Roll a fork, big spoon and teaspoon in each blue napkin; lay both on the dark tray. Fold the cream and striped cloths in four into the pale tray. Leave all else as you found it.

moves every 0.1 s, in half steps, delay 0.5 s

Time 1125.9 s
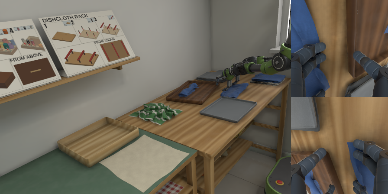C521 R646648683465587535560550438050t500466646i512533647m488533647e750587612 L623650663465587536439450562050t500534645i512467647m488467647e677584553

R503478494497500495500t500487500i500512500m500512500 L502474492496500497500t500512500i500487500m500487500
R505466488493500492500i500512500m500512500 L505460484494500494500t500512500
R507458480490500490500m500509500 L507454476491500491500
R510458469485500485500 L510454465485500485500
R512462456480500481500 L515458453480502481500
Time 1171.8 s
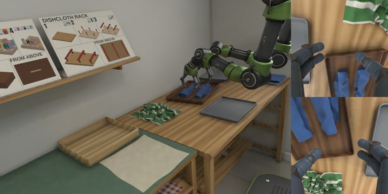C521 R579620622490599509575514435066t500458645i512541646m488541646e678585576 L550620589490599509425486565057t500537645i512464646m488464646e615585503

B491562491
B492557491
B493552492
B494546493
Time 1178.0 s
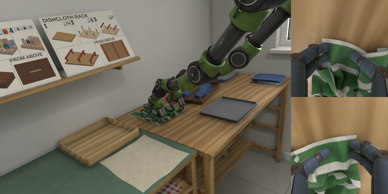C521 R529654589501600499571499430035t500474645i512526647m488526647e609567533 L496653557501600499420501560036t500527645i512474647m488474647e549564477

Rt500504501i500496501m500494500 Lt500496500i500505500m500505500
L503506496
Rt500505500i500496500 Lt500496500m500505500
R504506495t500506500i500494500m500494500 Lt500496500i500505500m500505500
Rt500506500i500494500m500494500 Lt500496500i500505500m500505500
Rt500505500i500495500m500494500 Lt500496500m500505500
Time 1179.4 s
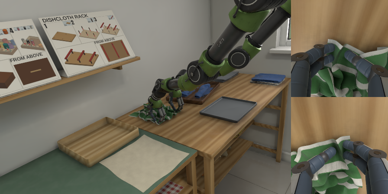C521 R529654589501600499571499430011t500486645i512514647m488513647e609567533 L496654557501600500420501560017t500517645i512484646m488484646e549564478

Rt500500499i500494500m500494500 L504508495t500494500i500505500m500505500
Rt500500499i500495499m500493499 Lt500494500i500505500m500505500
R503506498t500510496i500492496m500492496 Li500505500m500505500
Rt500519492i500487493m500488493 Lt500498500i500506500m500506500
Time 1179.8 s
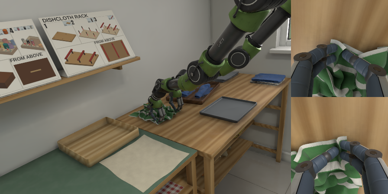C521 R529653589501600499571499430001t500490645i512509647m488507647e609567533 L496653557501600500420501560008t500513645i512489646m488488646e549564477

Rt500525487i500482490m500484490 Lt500499499i500502499m500507499
L503508494t500496499i500503499m500502499
Ri500482491 Lt500488495i500508496m500508496
Rt500523488 L502506495t500480490i500514493m500513493
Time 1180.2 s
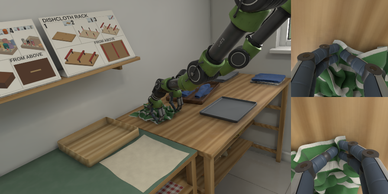C521 R529653589501600499571498430000t500488646i512506648m488504648e609567533 L496653557501600500420501560000t500509646i512492647m488492647e549563478

R503506498 L503506494t500476486i500519491m500518491
hold
L503506494
Lt500477487
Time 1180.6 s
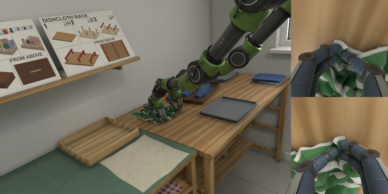C521 R529653589501600499571499430000t500490645i512507647m488505647e608566533 L496653557501600500420501560000t500510647i512492647m488494647e549564478

L504508495
R505504497
hold
R503506498
R503506498
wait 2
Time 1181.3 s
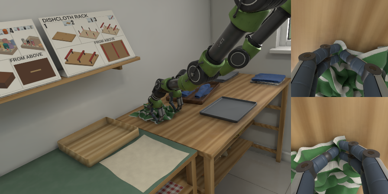C521 R529653589501600499571499430000t500490645i512507647m488505647e608566533 L496653557501600500420501560000t500508646i512493647m488494647e549564477

L503506494
hold
hold
L503508494
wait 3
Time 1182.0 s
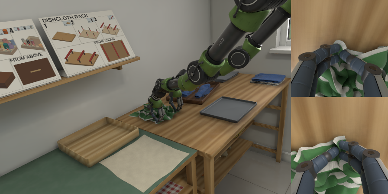C521 R529653589501600499571499430000t500490645i512507647m488505647e609567533 L496653557501600500420501560000t500508646i512493647m488494647e549564478

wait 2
R505496497500500500500 L503498494
R507484496503500501500 L505486493501502502500
R508468493505500504500 L506470490503504505500
R509452491508500507500 L507454487505506509500
R515444485510500510500 L508444477509508511500
R519440480513500511500 L508440466510508513500
R520442478514500513500 L506442458512508514500
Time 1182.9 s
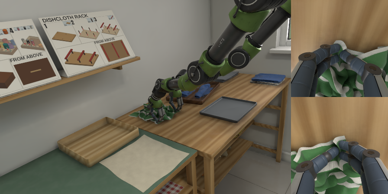C521 R529653589501600499571498430000t500490645i512507647m488505647e609567533 L496653557501600499420501560000t500508646i512493647m488494647e549564477

R520442475514500513500 L503442452512508514500
R522442474512500514500 L502444451512508514500
R524442473512500514500 L505442451512508514500
R524442473511500512500 L509442454511506512500
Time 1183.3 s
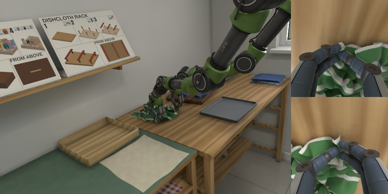C521 R530647588497600503571504430000t500490645i512507647m488505647e615572529 L496647555497600502422496563000t500507645i512494646m488495647e553570470

R524442473511500512500 L512440456511504512500
R524440473511500512500 L514442460511504512500
R524440473511500512500 L513442461510504513500
R526440472512500509500 L513442461511504512500
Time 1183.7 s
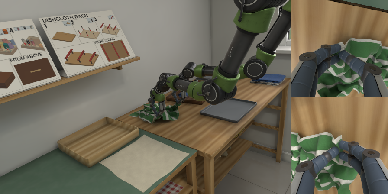C521 R533637584490599511571515431000t500490645i512507647m488505647e624579522 L497637548489599510426485565000t500507645i512494646m488495647e560579458

R526442472510500510500 L514440463510504510500
R526444472510500510500 L516442463510504510500
R525448475510500510500 L515446466509502509500
R521456477509500509500 L516456471508502510500
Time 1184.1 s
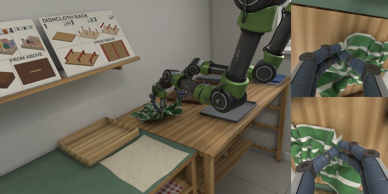C521 R537628580483597517569524432000t500490645i512507647m488505647e632583516 L498628541483597516429476566000t500507645i512494646m488495647e565583448

R517466481 L512464477506502506500
R512476489505500504500 L508478486
hold
L501496497501500502500
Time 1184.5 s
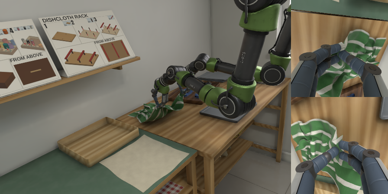C521 R540619576477595523568532434000t500490645i512507647m488505647e639585511 L500619536477595522432468566000t500507645i512494646m488495647e570586440

hold
hold
hold
hold
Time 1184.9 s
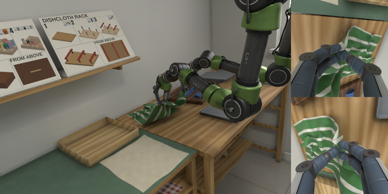C521 R543613574474593526566537435000t500490645i512506647m488505647e644586508 L502613532474593526434464566000t500507645i512494646m488495647e573587435

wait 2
R506490499501502502500 L500490491
R513480499 L497480483504498503500
R524466498505504504500 L493464472505498504500
R531456499506504506500 L493454463507498508500
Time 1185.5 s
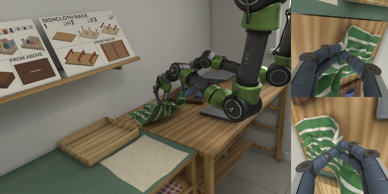C521 R543613574474593526566537435000t500490645i512506647m488505647e644586508 L502613532474593526434463566000t500507645i512494646m488495647e573587435

R537446497508506507500 L494444457509498509500
R539438496509506509500 L497438458509496509500
R538434495509506509500 L504434461509496509500
R537434493509506509500 L510432469509496509500
R536432491509504509500 L519432476510498510500
